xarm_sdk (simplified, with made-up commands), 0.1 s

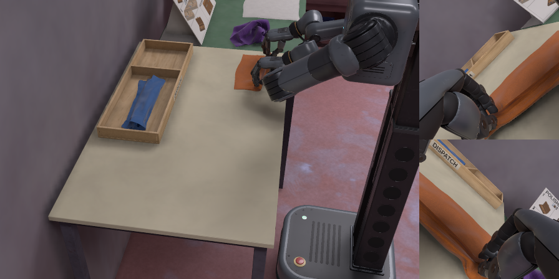R 383 -395 29, 31 -4 -95, 95 8 31, 0, tips 16 32 123, 23 46 123, 6 47 124, -13 48 121. L 385 -199 30, 31 6 -95, -95 9 -30, 0, tips 17 -43 121, 24 -57 124, 6 -56 123, -13 -53 121. Base. Camera 227 1426 1120, 16 -75 -65, -98 -21 0
right.set_servo_cartesian([383.3, -394.7, 29.3, 162.2, 3.8, 93.7])
right.set_gripper_position(0)
right.move_thumb(15.9, 31.7, 123.3)
right.move_index(23.4, 46.0, 123.3)
right.move_middle(5.6, 46.7, 124.0)
right.move_ring(-12.6, 47.6, 120.9)
left.set_servo_cartesian([385.0, -199.2, 30.0, -162.5, 4.9, -94.1])
left.set_gripper_position(0)
left.move_thumb(16.8, -43.0, 121.0)
left.move_index(24.4, -57.3, 124.1)
left.move_middle(5.6, -55.7, 123.4)
left.move_ring(-13.1, -52.6, 121.2)
base.move(0.0, 0.0, 0.0)

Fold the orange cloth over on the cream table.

right.set_servo_cartesian([406.5, -394.8, 63.5, 165.5, 3.6, 94.0])
right.move_thumb(18.1, 47.9, 118.6)
right.move_index(22.5, 38.0, 119.8)
right.move_middle(5.6, 42.8, 121.6)
right.move_ring(-13.1, 48.3, 120.9)
left.set_servo_cartesian([408.5, -199.4, 63.9, -165.8, 4.3, -94.4])
left.set_gripper_position(4)
left.move_thumb(18.0, -50.9, 117.9)
left.move_index(23.5, -50.5, 121.7)
left.move_middle(5.6, -54.4, 122.9)
left.move_ring(-13.1, -52.5, 121.3)
